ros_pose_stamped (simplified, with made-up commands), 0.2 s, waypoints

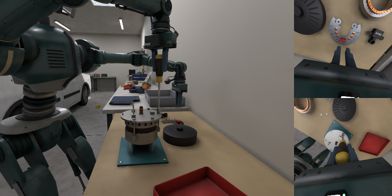R 502 32 331, 0 0 -100, 94 -34 0, 29. L 573 336 131, 0 0 -100, -46 89 0, 15. Base. Camera 588 -521 327, -23 95 -19, 97 24 0
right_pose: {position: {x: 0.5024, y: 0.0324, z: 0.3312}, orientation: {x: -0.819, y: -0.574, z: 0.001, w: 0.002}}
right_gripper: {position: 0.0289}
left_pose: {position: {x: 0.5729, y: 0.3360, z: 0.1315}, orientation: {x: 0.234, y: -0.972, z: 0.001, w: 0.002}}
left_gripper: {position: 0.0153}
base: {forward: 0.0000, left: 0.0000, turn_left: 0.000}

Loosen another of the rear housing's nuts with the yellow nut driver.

right_pose: {position: {x: 0.5020, y: 0.0328, z: 0.3322}, orientation: {x: -0.642, y: -0.766, z: 0.001, w: 0.004}}
right_gripper: {position: 0.0000}
left_pose: {position: {x: 0.5728, y: 0.3360, z: 0.1314}, orientation: {x: 0.234, y: -0.972, z: 0.001, w: 0.002}}
